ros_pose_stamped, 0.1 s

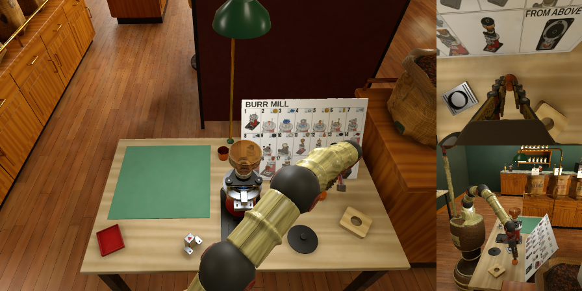R -103 -776 69, 9 -14 -99, -84 -54 -1, 16. Base. Camera -104 21 1084, 36 -56 -75, -85 -53 -1
pose: {position: {x: -0.1032, y: -0.7756, z: 0.0689}, orientation: {x: 0.874, y: -0.480, z: 0.073, w: 0.037}}
gripper: {position: 0.0164}
base: {forward: 0.0000, left: 0.0000, turn_left: 0.000}

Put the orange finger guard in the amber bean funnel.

pose: {position: {x: -0.0977, y: -0.7706, z: 0.0944}, orientation: {x: 0.874, y: -0.480, z: 0.074, w: 0.038}}
gripper: {position: 0.0075}
base: {forward: -0.0001, left: 0.0000, turn_left: 0.000}
